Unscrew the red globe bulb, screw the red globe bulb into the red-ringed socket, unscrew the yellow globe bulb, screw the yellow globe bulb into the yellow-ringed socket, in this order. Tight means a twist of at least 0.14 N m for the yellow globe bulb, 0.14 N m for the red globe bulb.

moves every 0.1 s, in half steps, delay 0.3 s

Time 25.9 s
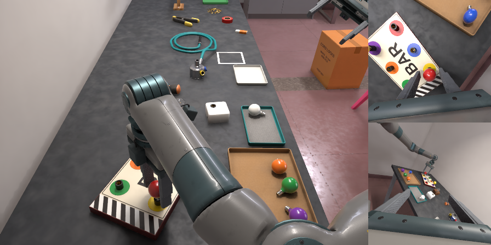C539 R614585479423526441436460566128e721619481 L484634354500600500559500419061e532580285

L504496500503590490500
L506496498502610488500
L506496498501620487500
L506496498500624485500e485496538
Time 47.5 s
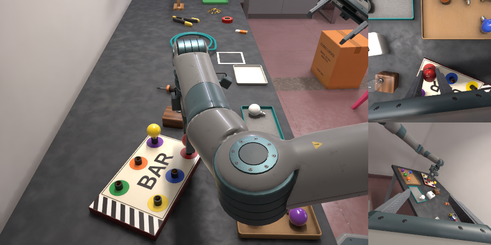C539 R614585479423526441436460566128e721619481 L503635395499600500502500400038e524572313

L501500502500644500500
L503500501500642500500
L503500501500642500500
L503500501500642500500
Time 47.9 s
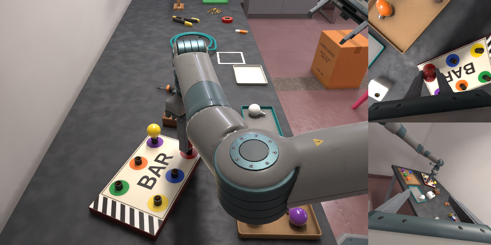C539 R614585479423526441436460566128e721619481 L503635395500600500429500429038e524570312

L503500501500642500500e497492510
L503500501500642500500
L503500501500644500500
L503500501500644500500
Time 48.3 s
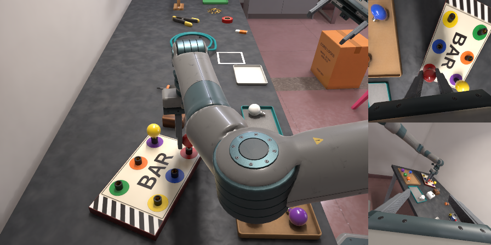C539 R614585479423526441436460566128e721619481 L503635395500600500400500501038e524570312

L503500501500644500500
L504500500500642500500
L504500500500642500500
L504500500500642500500
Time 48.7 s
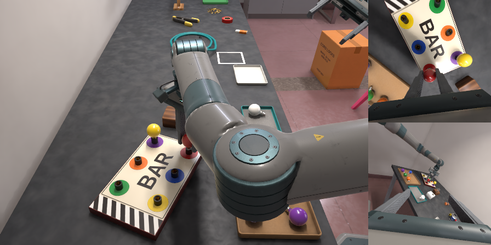C539 R614585479423526441436460566128e721619481 L503635395500600500431500572038e523568312

L504500500500644500500
L504500499500640500500e497492510
L504498499500624500500
L504498499500600500500
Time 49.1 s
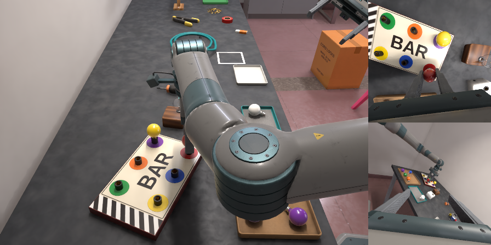C539 R614585479423526441436460566128e721619481 L503635395500600500503500600038e523568312

L504498499500564500500
hold
hold
L502498499
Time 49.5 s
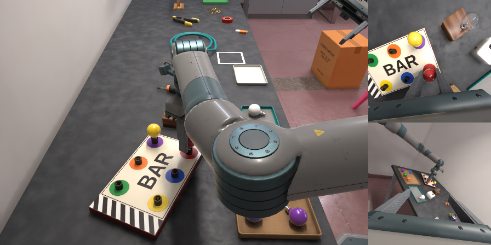C539 R614585479423526441436460566128e721619481 L503635395500600500564500577038e523567312

L502498499500502500500
hold
hold
hold
hold
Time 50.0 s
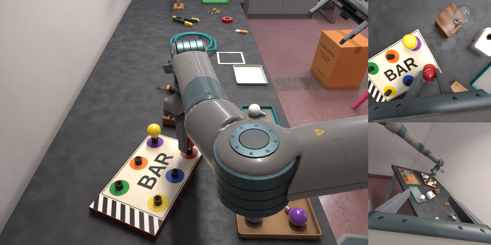C539 R614585479423526441436460566128e721619481 L503635395500600500571500570038e523567312

hold
hold
hold
L500498500500500500514
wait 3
L504498499501488502500
L504498499501464502500
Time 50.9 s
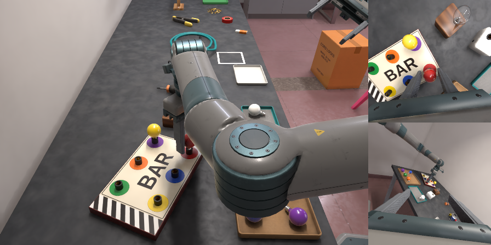C539 R614585479423526441436460566128e721619481 L503635395500600500571500570052e523567313

L502498499500432500500
L502498499500400500500
L502498499500378500500
L502498499500366500500
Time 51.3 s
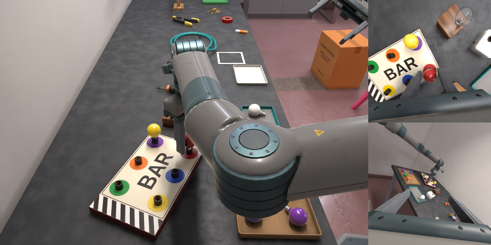C539 R614585479423526441436460566128e721619481 L503636395500600500566500575052e523567312

L503498501500362500500
L503496501500360500500
L502498499500360500500e499502509
L502498499500358500500
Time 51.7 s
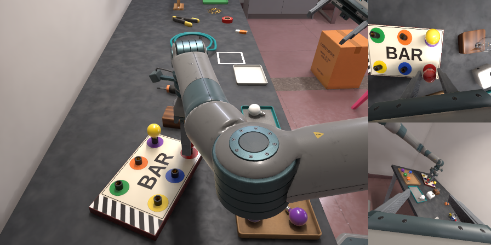C539 R614585479423526441436460566128e721619481 L503636395500600500511500599052e523568312

L502498499500358500500
L504498499500358500500
L504498499500360500500
L502496499501360502500
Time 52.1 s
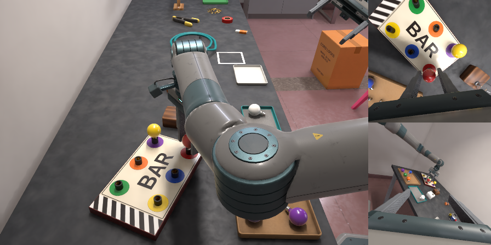C539 R614585479423526441436460566128e721619481 L503636396500600500438500578052e523568313

L502496499501360502500
L502496499500360500500
L502498499500358500500e500504506
L502498499500358500500
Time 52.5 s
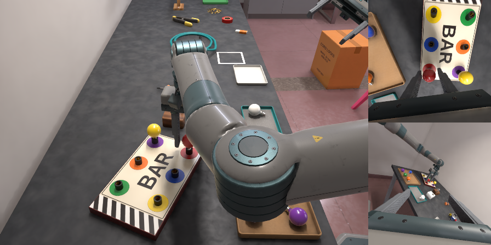C539 R614585479423526441436460566128e721619481 L503636395500600500401500511052e524569313

L502498499500358500500
L502498499500360500500
L502498499500360500500
L502498499498360501500
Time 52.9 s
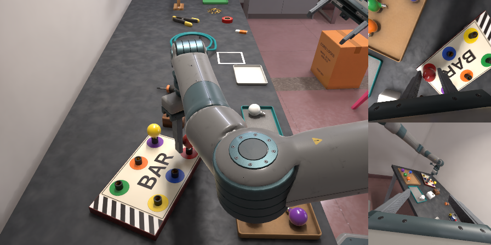C539 R614585479423526441436460566128e721619481 L503636395500600500422500437052e524570313

L504498499498360501500
L504498499498358501500
L502496499501358502500e500504504
L502496499501358502500
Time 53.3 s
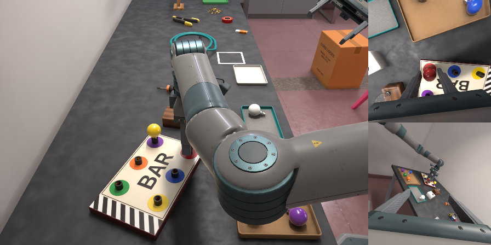C539 R614585479423526441436460566128e721619481 L502636395500600500490500401052e524572313

L502496499501368502500
L502498499500386500500
L502498499500414500500
L502498499500444500500
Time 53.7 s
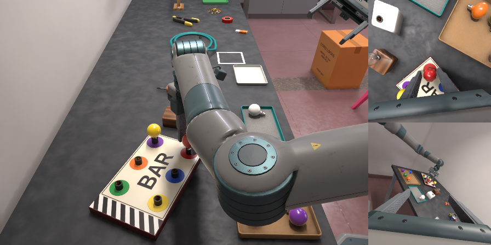C539 R614585479423526441436460566128e721619481 L503636395500600500564500423052e524573313

L504498499500468500500
hold
hold
hold
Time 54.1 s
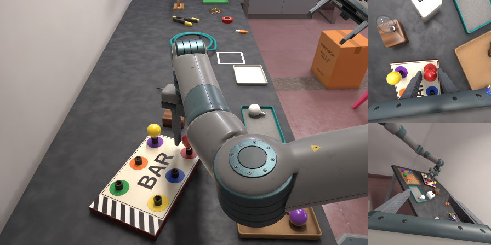C539 R614585479423526441436460566128e721619481 L502636395500600500594500467052e524573313

L502498499500500500479
hold
hold
hold
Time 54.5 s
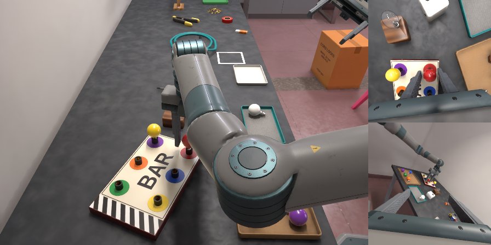C539 R614585479423526441436460566128e721619481 L503636395500600500596500473052e524574313

L502498499500514500500
L502498499500536500504
L502498499500568500500
L502498499500600500500
L502500499500622500500
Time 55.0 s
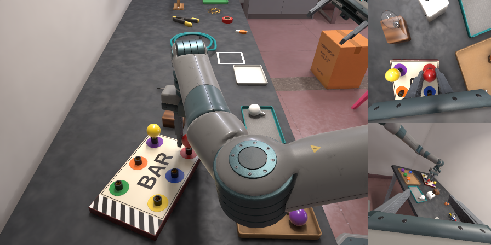C539 R614585479423526441436460566128e721619481 L503636395500600500596500472038e524574313

L502500499500634500500
L502500499500638500500e498490505
L502500499500640500500
L502500499500640500500
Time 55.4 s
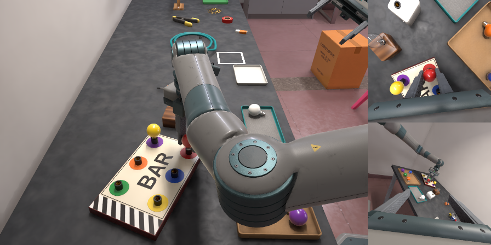C539 R614585479423526441436460566128e721619481 L503636395500600500572500431038e524573313

L502502499500642500500
L502502499500642500500
L502502499500642500500
L502502499500640500500
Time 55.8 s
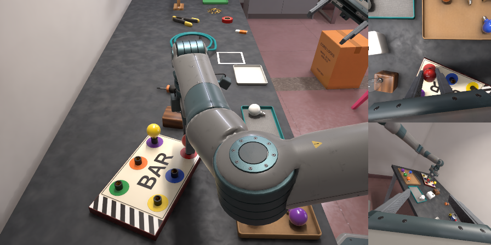C539 R614585479423526441436460566128e721619481 L503636395500600500503500400038e524572313

L502504499500640500500
L502504499500642500500
L502504499500642500500e497492510
L502504499500642500500
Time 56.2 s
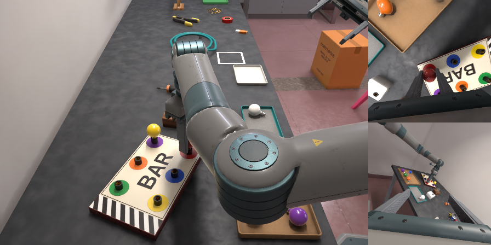C539 R614585479423526441436460566128e721619481 L503636395500600500431500427038e524571313

L502504499500640500500
L503504501500640500500
L503504501500642500500
L503504501500642500500
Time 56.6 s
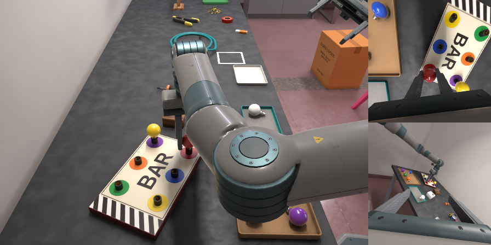C539 R614585479423526441436460566128e721619481 L503636395500600500400500498038e524569313

L503504501500642500500
L502504499500640500500
L502504499500640500500
L502504499500636500500
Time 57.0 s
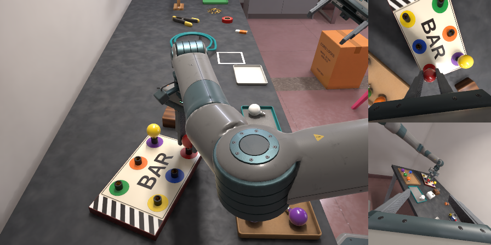C539 R614585479423526441436460566128e721619481 L503636395500600500428500569038e523569313

L502504499500626500500e497492510
L502504499500610500500
L502504499500592500500
L502504499500576500500
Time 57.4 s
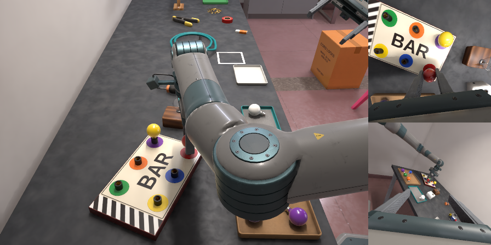C539 R614585479423526441436460566128e721619481 L503636395500600500498500600038e523568313

L502504499500560500500
L502504499500548500500
L502504499500536500500
L502504499500526500500
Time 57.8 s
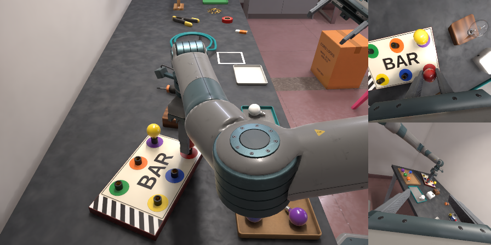C539 R614585479423526441436460566128e721619481 L503636395500600500551500586038e523567313

hold
hold
hold
hold
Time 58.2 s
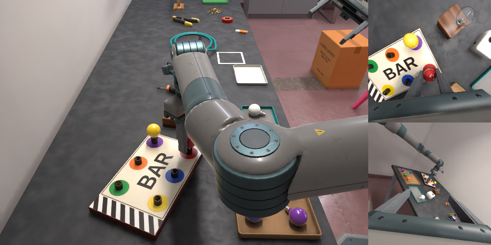C539 R614585479423526441436460566128e721619481 L503636395500600500569500572038e523567313

L502498499500500500500
hold
hold
hold
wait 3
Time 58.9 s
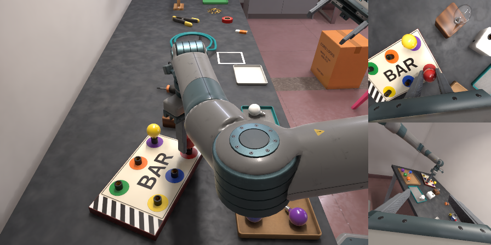C539 R614585479423526441436460566128e721619481 L503636395500600500571500570038e523567313

hold
L502498499500500500531
hold
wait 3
L502486499
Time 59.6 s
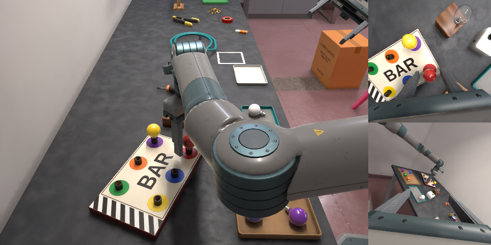C539 R614585479423526441436460566128e721619481 L503636395500600500571500570069e523567313

L502468499
L501436502
L497404503501502502500
L484388509504504509500
L467386515511510522500
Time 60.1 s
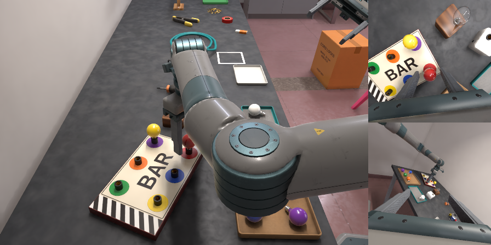C539 R614585479423526441436460566128e721619481 L502634395500600500571500570069e523566312

L453408521515514531500
L440438527518516538500
L434472529518516540500
L432498530518514538500
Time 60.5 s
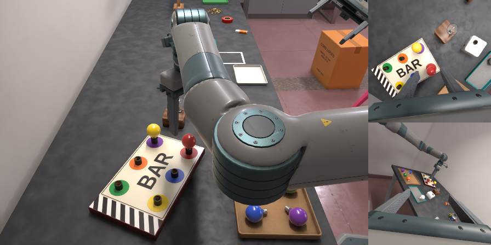C539 R614585479423526441436460566128e721619481 L499617397493600503573502568069e523561313

L442516528515512533500
L454524521510508524500
L469522515506506515500
L484514509
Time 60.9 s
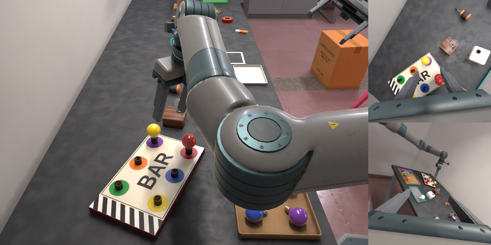C539 R614585479423526441436460566128e721619481 L488613402474595514577512562069e523559310

hold
hold
L502498499
hold
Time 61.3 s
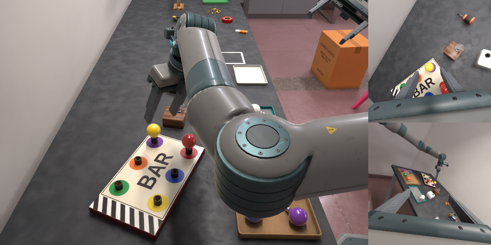C539 R614585479423526441436460566128e721619481 L483616404467593518578516560069e523561309

hold
L494510502498496494500
L488522507496490489500
L482532509492484480500
L481534512490478474500
L484532509490474470500
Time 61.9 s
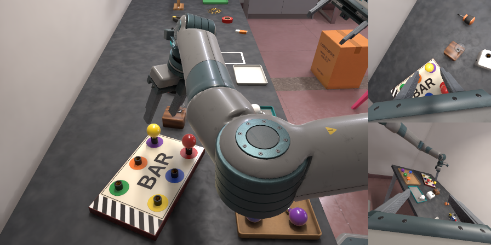C539 R614585479423526441436460566128e721619481 L483617404467593518578516561069e523562309

L488530507489472468500
L491532504487472467500
L495536504487474468500
L499544503490480474500
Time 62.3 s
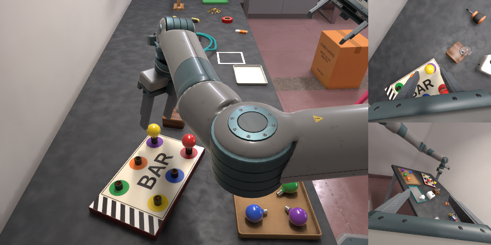C539 R614585479423526441436460566128e721619481 L479623406478597510573509568069e522563319

L501548502493486481500
L502544499
L501532497499496496500
L502520499
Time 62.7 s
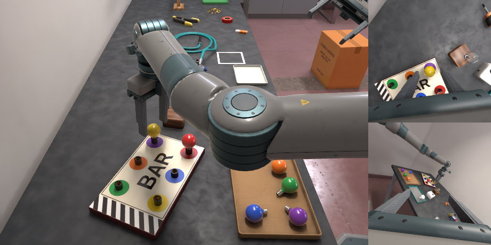C539 R614585479423526441436460566128e721619481 L478629407495600502563501578069e523565331

hold
L502504499
hold
L504498499500500500462
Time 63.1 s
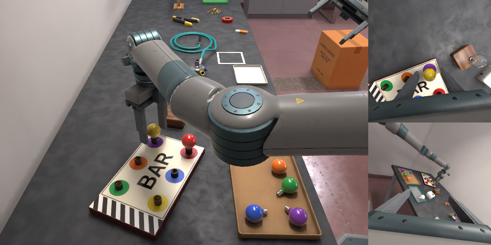C539 R614585479423526441436460566128e721619481 L478635407500600500560500580069e523567334

hold
hold
L502496499
hold
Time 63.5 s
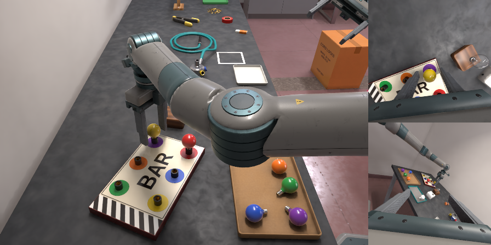C539 R614585479423526441436460566128e721619481 L478636407500600500560500580059e523568334

hold
L502496499500500500504
L502496499501498502500
L502500499501494502500
L502502499500486500500
L502502499500468500500
L502502499500448500500
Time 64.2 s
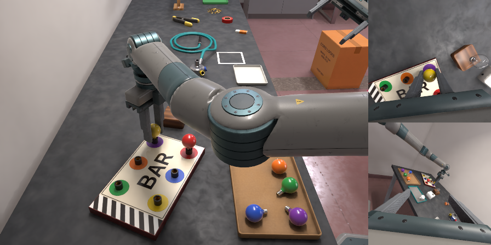C539 R614585479423526441436460566128e721619481 L478636407500600500560500580038e523568334

L502502499500424500500
L504502499500402500500
L504502499500380500500
L504502499500364500500
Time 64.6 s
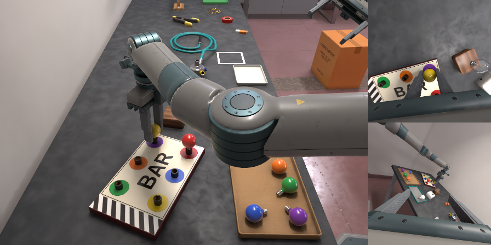C539 R614585479423526441436460566128e721619481 L478636407500600500549500587038e523568334

L504502499500356500500
L504500499500352500500
L504500500500350500500
L504500500500350500500
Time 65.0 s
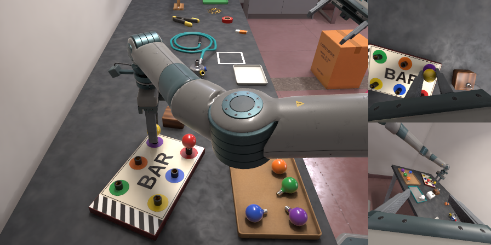C539 R614585479423526441436460566128e721619481 L478636407500600500490500600038e524569334

L504500500500350500500
L504498500500350500500
L503498501500350500500
L503498501500350500500
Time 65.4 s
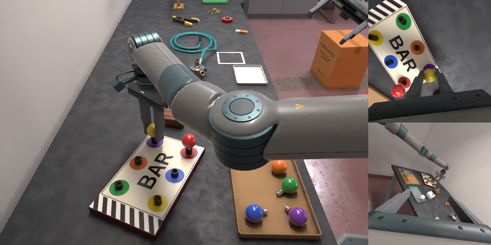C539 R614585479423526441436460566128e721619481 L478636407500600500420500560038e524570335

L503498501500352500500
L504496500501352502500
L504496500501352502500
L503496501500352500500
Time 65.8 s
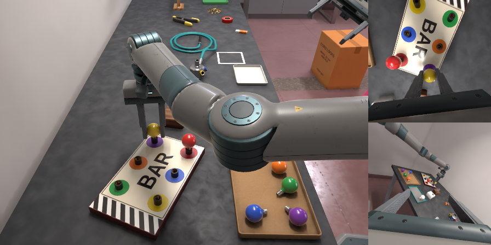C539 R614585479423526441436460566128e721619481 L478636407500600500402500481038e524571335

L502496499500352500500e502502510
L502496499500350500500
L502496499501350502500
L502496499500350500500
